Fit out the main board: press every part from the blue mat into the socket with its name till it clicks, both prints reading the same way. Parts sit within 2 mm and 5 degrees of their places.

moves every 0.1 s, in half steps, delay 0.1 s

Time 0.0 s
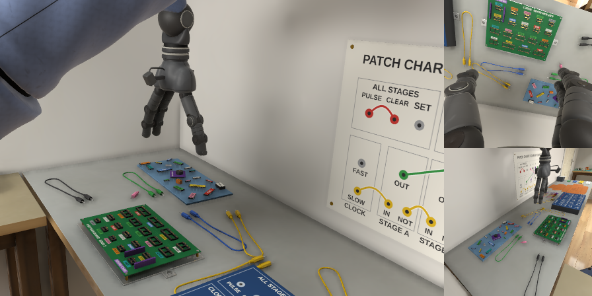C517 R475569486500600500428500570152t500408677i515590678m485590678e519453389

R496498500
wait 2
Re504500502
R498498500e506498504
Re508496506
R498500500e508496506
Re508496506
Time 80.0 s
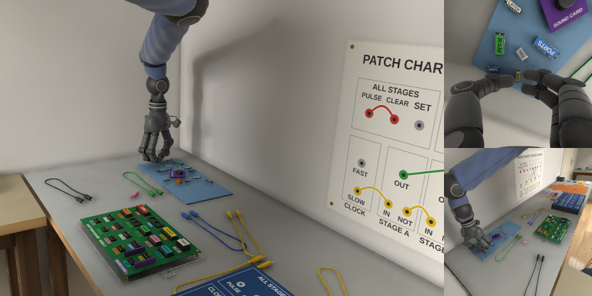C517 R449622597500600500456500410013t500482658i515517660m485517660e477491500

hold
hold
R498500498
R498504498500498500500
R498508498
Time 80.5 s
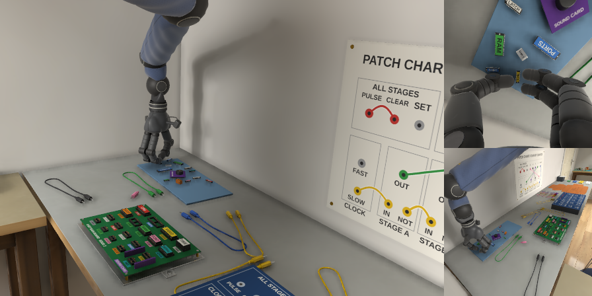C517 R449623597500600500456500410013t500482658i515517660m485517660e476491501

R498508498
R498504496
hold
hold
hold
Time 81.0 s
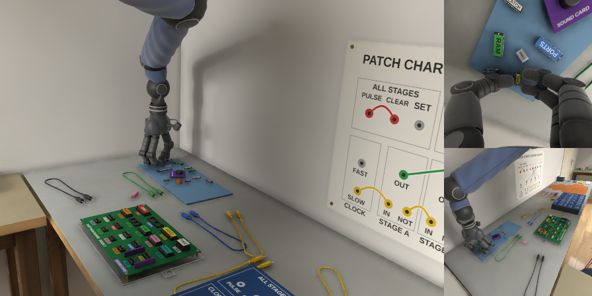C517 R449624597500600500456500410013t500482658i515517660m485517660e476492501

Rt500505500i500495500m500495500
hold
Rt500505500i500495500m500495500
Rt500504500i500495500m500495500
Rt500503500i500495500m500495500
Rt500499500i500499500m500499500
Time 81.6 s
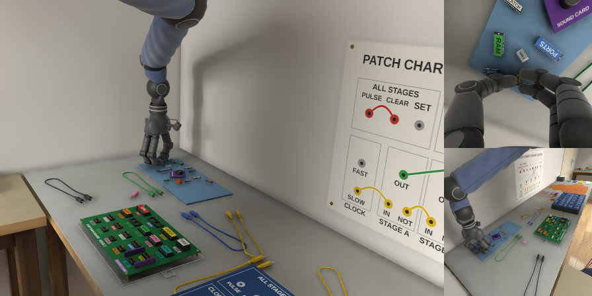C517 R449624597500600500456500410002t500487659i515511660m485511660e476492501

Rt500501498i500499498m500499498
Rt500504497i500498498m500498498
Rt500505497i500497498m500497498
hold
Rt500505497i500496498m500496498
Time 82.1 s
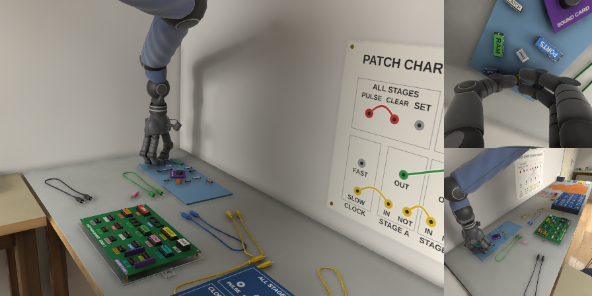C517 R449624597500600500456500410002t500487658i515511660m485511660e476492501

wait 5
R498496498
hold
hold
R498484498t500508496i500494497m500494497
R498474494t500509494i500492496m500493496
R499474478500502500500m500492496
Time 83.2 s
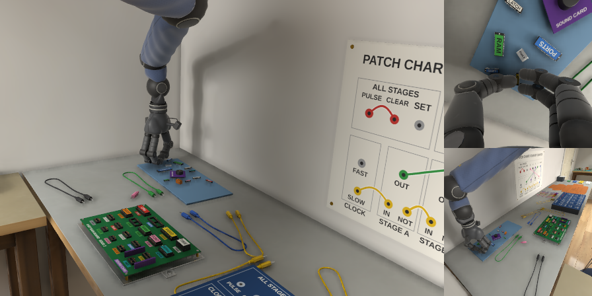C517 R449623597500600500456500410001t500487659i515511660m485511660e476492501

R502480456500504500500t500510494
R507480426500508500500
R509480400500510500500e594484451
R512482384498510500500e594486445
R510482378498510502500e594492437
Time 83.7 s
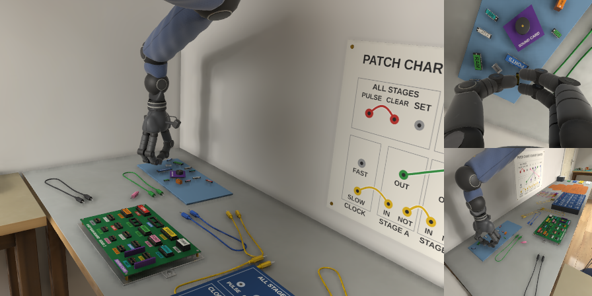C517 R451618579501600501451501413001t500487659i515511660m485511660e494487492

R508486376498512502500e588498435
R510488376498512502500e582498433
R510490376496512500500e570500438
R510492374496512500500e566502436
R510494374498512502500e566506430
